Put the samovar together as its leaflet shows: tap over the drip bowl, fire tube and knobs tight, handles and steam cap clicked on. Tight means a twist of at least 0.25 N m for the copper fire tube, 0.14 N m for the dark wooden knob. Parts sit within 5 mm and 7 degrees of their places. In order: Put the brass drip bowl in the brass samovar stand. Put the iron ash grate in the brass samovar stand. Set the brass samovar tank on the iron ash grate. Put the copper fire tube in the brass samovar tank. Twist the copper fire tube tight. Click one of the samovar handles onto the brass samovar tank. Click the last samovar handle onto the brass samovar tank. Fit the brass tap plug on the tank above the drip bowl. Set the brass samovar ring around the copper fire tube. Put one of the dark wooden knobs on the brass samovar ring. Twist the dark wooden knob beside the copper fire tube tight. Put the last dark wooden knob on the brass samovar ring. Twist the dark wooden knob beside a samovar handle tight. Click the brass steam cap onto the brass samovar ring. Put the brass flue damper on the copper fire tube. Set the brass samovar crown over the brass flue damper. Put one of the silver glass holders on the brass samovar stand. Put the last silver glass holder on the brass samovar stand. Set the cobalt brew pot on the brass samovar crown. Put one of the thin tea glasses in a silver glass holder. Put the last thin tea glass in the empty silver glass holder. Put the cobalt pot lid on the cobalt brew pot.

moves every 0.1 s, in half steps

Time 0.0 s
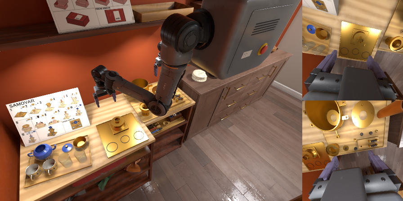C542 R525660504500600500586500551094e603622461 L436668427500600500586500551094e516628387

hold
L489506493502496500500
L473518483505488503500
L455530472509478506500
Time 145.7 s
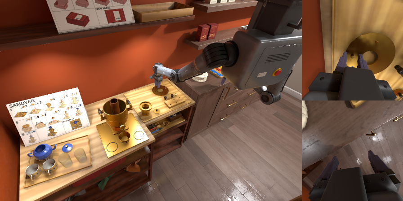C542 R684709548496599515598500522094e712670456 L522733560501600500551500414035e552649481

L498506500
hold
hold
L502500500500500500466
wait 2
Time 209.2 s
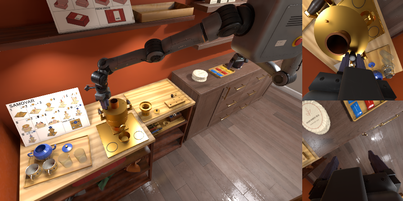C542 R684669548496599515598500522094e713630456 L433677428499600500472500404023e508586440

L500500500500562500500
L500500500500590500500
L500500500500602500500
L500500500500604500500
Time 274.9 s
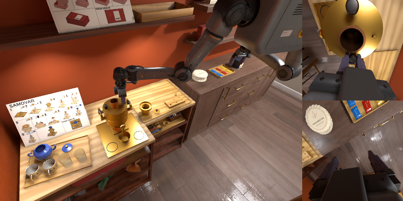C542 R684659548496599515598500522094e713620456 L459679442501600501475500597023e548614437

L499500504501500502506
hold
hold
hold
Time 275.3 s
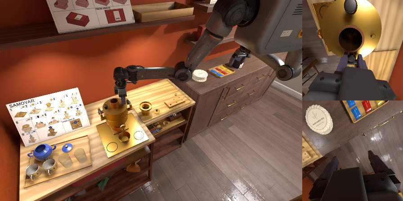C542 R684659548496599515598500522094e713620456 L459679443501600501475499597029e548614437

L500500498
hold
hold
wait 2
L500498500500486500500
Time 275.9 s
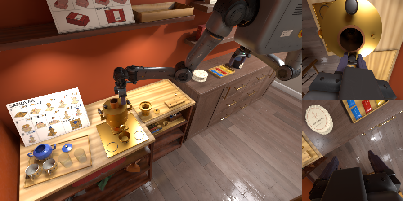C542 R684659548496599515598500522094e713620456 L459679443501600501473499596029e548614437

L498498500500472500500
L498498501500466500500
L498500500500464500500
L500500500500462498500
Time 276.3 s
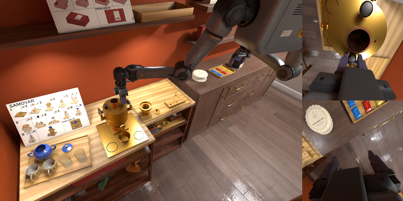C542 R684659548496599515598500522094e713620456 L459679443501600501449499586029e548614438

L500498500500462500500
L498498500500464500500
L500500500500466500500
L500498500500478500500
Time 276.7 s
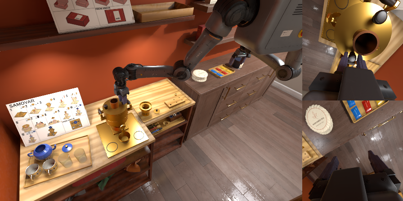C542 R684659548496599515598500522094e713620456 L459678443500600502428499569029e547613439

L500500500
hold
hold
L500500500500500500484
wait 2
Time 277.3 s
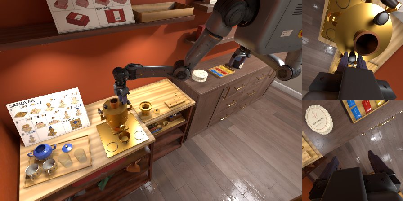C542 R684659548496599515598500522094e713620456 L459678443500600502427499569029e547613440

hold
hold
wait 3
L500500502500504500500
L500500502500516500500
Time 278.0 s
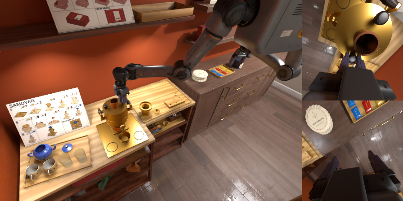C542 R684659548496599515598500522094e713620456 L459678443500600502427499569023e547613440

L500500500500532500500
L500500500500544500500
L500500500500550500500
L500500502500540500500
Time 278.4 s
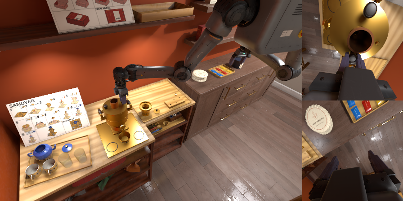C542 R684659548496599515598500522094e713620456 L459678442501600501451500587024e547614438

L498500501500526500500
L498500501500520500500
L498500501501520502500
L498500501501520502500
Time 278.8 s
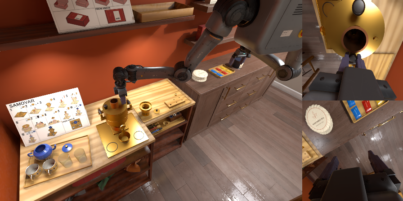C542 R684659548496599515598500522094e713620456 L459678442501600501467499594024e548614437

L500500502500518500500
hold
L497500503500504500500
hold
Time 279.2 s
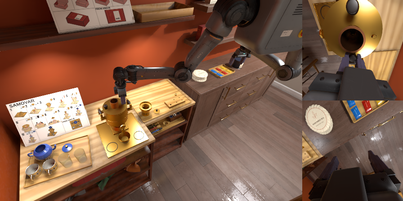C542 R684659548496599515598500522094e713620456 L459678442501600501475500597023e548614437

hold
L500500502500500500500
hold
hold
hold
L500500500
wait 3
L500500502500500500510
L500500502500500500506
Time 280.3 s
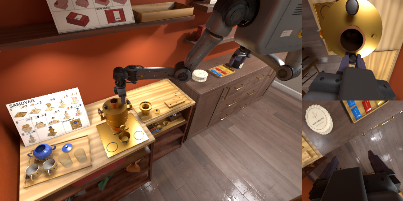C542 R684659548496599515598500522094e713620456 L459678442501600500475500597023e548614437

hold
hold
L500500500
hold
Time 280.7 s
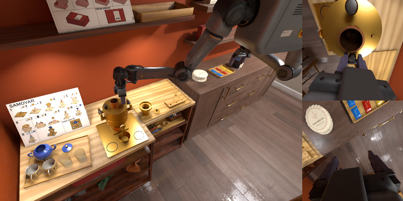C542 R684659548496599515598500522094e713620456 L459678443501600501475500597029e548614437

hold
hold
L500500500500484500500
L500500502502468500500
L497500503502456500500
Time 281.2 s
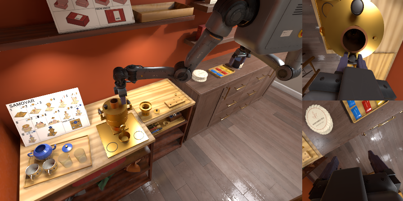C542 R684659548496599515598500522094e713620456 L459678443501600501463499593029e548614438

L500500502500450500500
L500498500498446500500
L500500498498450500500
L500500500500470500500
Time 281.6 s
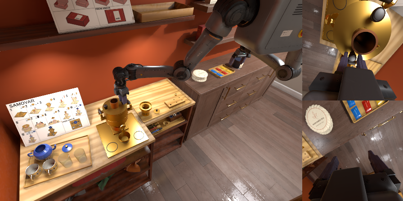C542 R684659548496599515598500522094e713620456 L459678443501600501431500572029e547613439

L500500500500490500500
hold
hold
L500500500500500500484
hold
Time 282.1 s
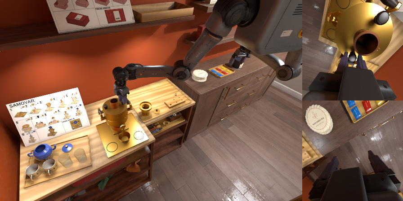C542 R684659548496599515598500522094e713620456 L459678443501600501427500569029e546613439

hold
hold
hold
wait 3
L500500502500510500500
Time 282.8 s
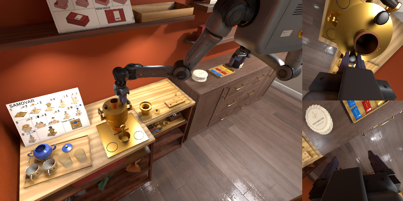C542 R684659548496599515598500522094e713620456 L459678443501600501427500569023e546613439

L500500502500524500500
L500500500500538500500
L498500500502550500500
L498500501502556500500
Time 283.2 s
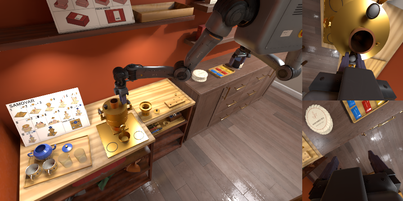C542 R684659548496599515598500522094e713620456 L459678442501600501447500585024e547614438

L500500502500556502500
L500500502500542502500
L498500501500520500500
hold
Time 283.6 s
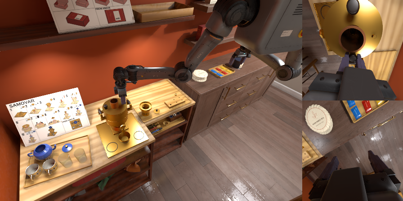C542 R684659548496599515598500522094e713620456 L459678442501600500474500597024e548614437

hold
L500500502
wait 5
L500500500
hold
L500500502500500500510
L500500502500500500506
hold
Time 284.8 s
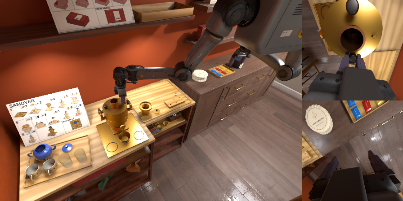C542 R684659548496599515598500522094e713620456 L459678442501600500475500597023e548614437

hold
L500500500
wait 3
L500500500500500500511
hold
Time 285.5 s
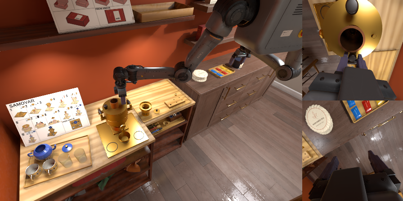C542 R684659548496599515598500522094e713620456 L459678442501600500475500597029e548614437

hold
hold
L500496500
L500480500
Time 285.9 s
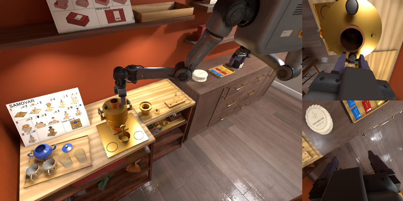C542 R684659548496599515598500522094e713620456 L459677443501600500475500597040e548614437

L500466502
L504460507502504500500
L515462514502508500500
L541470535500512500500
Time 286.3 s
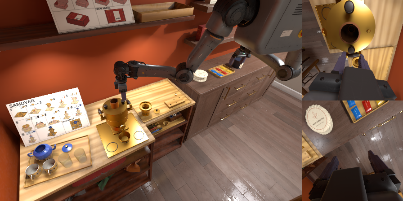C542 R684659548496599515598500522094e713620456 L462669445500600501479499598040e550615436

L563482555498516500500
L577494565500520498500
L582502568500520498500
L581514570500520500500
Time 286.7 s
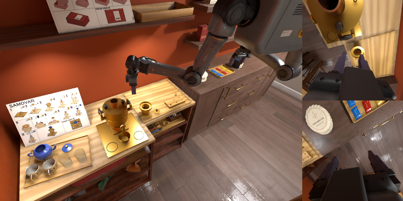C542 R684659548496599515598500522094e713620456 L479668459501600500493500600040e563619435

L580524569500522500500
L578530567500522500500
L576532566500520500500
L579536565500520498500
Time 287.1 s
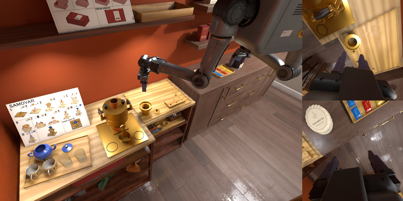C542 R684659548496599515598500522094e713620456 L496674474501600500510500600040e575621434

L577538565502522499500
L576540566502522500500
L576540566500520500500
L577540565500520500500
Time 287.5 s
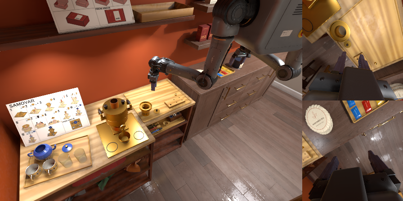C542 R684659548496599515598500522094e713620456 L513683489501600500526500597040e582622433

L575540564502522500500
L575542564502522500500
L575544564500520500500
L575542564500520500500
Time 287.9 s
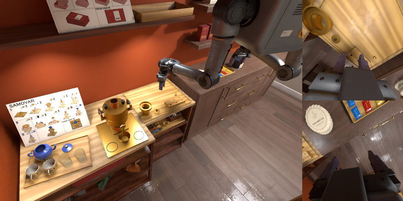C542 R684659548496599515598500522094e713620456 L530693503500600500541500591040e585622433

L575542564500522498500
L575544564500522498500
L573544564502520500500
L573544562502520500500
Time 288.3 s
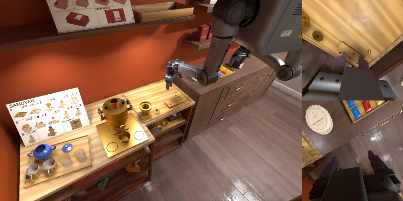C542 R684659548496599515598500522094e713620456 L546703517500600500555500583040e585621439

L575544564502522500500
L574542566502522500500
L570540559500520500500
L553532544500514500500
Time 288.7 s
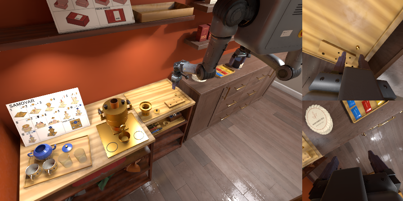C542 R684659548496599515598500522094e713620456 L562712530500600500568500574040e585620450

L535522532500510500500
L517510515
L505502505
L500500498
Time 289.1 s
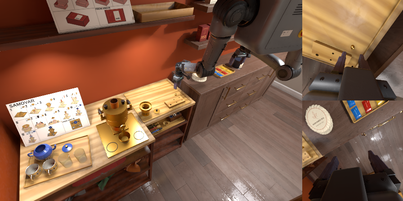C542 R684659548496599515598500522094e713620456 L565714533500600500570500571040e585618455

hold
R500502500 L500502500
R500512500e500512500 L500512500e500512498
R500528500e500528500 L500528500e501530496
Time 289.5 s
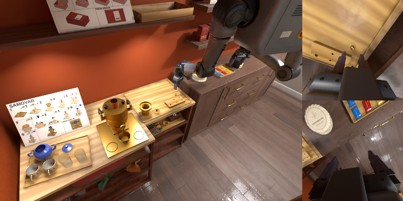C542 R684661548496599515598500522094e713621456 L565716533500600500570500572040e585619456

R500538500e500540500 L500540498e501542496
R500540500e502542500 L500540500e501544496
R500532500e502534500 L500530500e500534498
R500516500e502516500 L500516500e500518498
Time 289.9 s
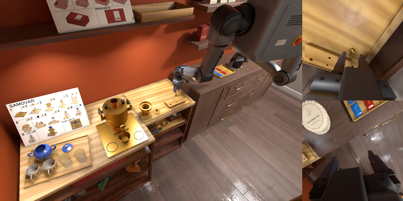C542 R684669548496599515598500522094e713630456 L566724533500600500570500572040e585628455

hold
hold
hold
hold
L500516500
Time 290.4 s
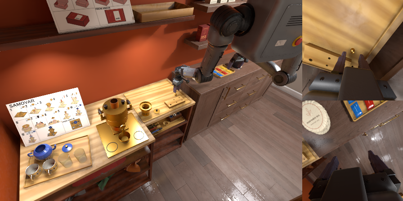C542 R684669548496599515598500522094e713630456 L565724533500600500570500572040e585629455

L500532498
L502540499
L500542500
L500534500
